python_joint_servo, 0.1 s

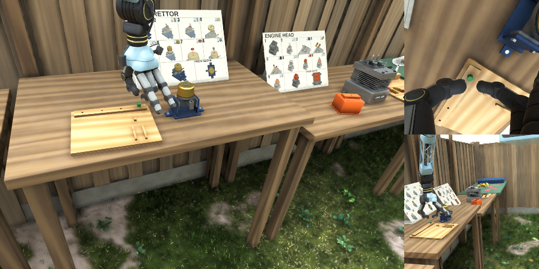R joints 7 82 -20 69 36 35 108, 798 -248 61, 0 0 -100, -85 -52 0, 17, tips 0 -21 158, 30 123 159, 0 19 161, -30 125 157. Torso joints 903. Camera -36 -156 503, 76 -30 -58, -31 -95 9
arm.servo_j([0.121, 1.430, -0.350, 1.196, 0.626, 0.619, 1.887])
arm.gripper.move(0.017)
arm.move_thumb(0.000, -0.021, 0.158)
arm.move_index(0.030, 0.123, 0.159)
arm.move_middle(0.000, 0.019, 0.161)
arm.move_ring(-0.030, 0.125, 0.157)
torso.move(0.903)

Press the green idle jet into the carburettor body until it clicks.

arm.servo_j([0.119, 1.445, -0.345, 1.184, 0.625, 0.612, 1.879])
arm.move_thumb(0.000, -0.022, 0.158)
arm.move_index(0.030, 0.125, 0.157)
arm.move_ring(-0.030, 0.126, 0.156)
